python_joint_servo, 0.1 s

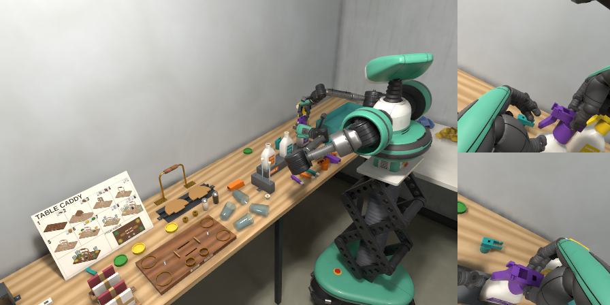R joints 66 33 -60 104 34 -96 68, 541 -105 229, 1 0 -100, 97 -24 1, 19, tips 13 29 124, 23 62 125, 7 65 126, -10 43 56, -22 42 51. L joints 57 38 -86 119 -20 -66 154, 497 -33 208, 55 -72 -42, -83 -54 -15, 30, tips 15 -24 124, 24 -70 126, 7 -69 125, -10 -40 66, -22 -39 60. Torso joints 316. Base. Camera -483 1370 1100, 65 -55 -52, -68 -73 -7
right.servo_j([1.145, 0.578, -1.046, 1.824, 0.593, -1.680, 1.186])
right.gripper.move(0.019)
right.move_thumb(0.013, 0.029, 0.124)
right.move_index(0.023, 0.062, 0.125)
right.move_middle(0.007, 0.065, 0.126)
right.move_ring(-0.010, 0.043, 0.056)
right.move_little(-0.022, 0.042, 0.051)
left.servo_j([0.993, 0.663, -1.508, 2.083, -0.350, -1.155, 2.684])
left.gripper.move(0.030)
left.move_thumb(0.015, -0.024, 0.124)
left.move_index(0.024, -0.070, 0.126)
left.move_middle(0.007, -0.069, 0.125)
left.move_ring(-0.010, -0.040, 0.066)
left.move_little(-0.022, -0.039, 0.060)
torso.move(0.316)
base.move(0.000, 0.000, 0.000)

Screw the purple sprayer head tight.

right.servo_j([1.146, 0.576, -1.046, 1.824, 0.591, -1.688, 1.194])
right.gripper.move(0.021)
right.move_thumb(0.012, 0.028, 0.124)
right.move_index(0.023, 0.063, 0.125)
right.move_middle(0.006, 0.066, 0.126)
right.move_little(-0.021, 0.042, 0.052)
left.gripper.move(0.031)
left.move_thumb(0.015, -0.023, 0.124)
left.move_ring(-0.010, -0.041, 0.066)
left.move_little(-0.021, -0.039, 0.060)
